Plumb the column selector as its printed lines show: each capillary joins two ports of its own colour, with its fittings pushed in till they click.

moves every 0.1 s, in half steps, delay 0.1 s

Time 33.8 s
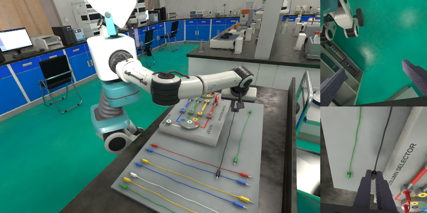C532 R580622432518587546407500537011e499557371 L446568584500600500459500591128e388535616

R519456518449440507500e589446597
R523462522448442502500
R527466524448442497500
R529466525449440490500
R527468524452440484500
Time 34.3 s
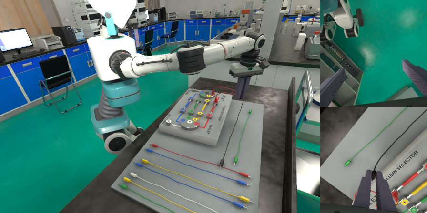C532 R586609437499600505401500484011e521544396 L447568584500600500459500591128e388535616

R527468524453442480500
R530468523456442474500
R529468525460442470500
R529468525464442465500
R530468523467442462500e485480480
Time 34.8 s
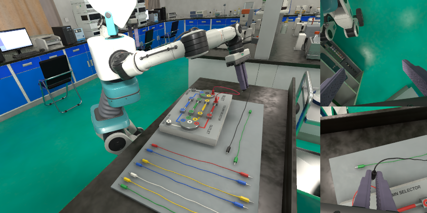C532 R593600444528591469426500433011e525536408 L447568585500600500459500591128e388535616

R530468523472442459500e481486468
R532466528479444458500e479496458
R543452539485452463500e487498476
R559434551491464472500e497490503
R572422561495482485500
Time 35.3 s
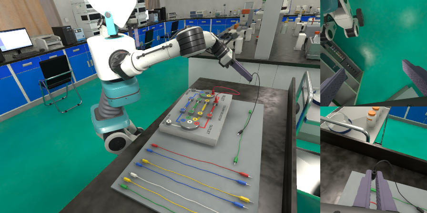C532 R603590451573564476469501405011e520533401 L446568584500600500459500591128e388535617

R571418568
R545430580
R509450589
R455490576e502480549
R409530557e496484518
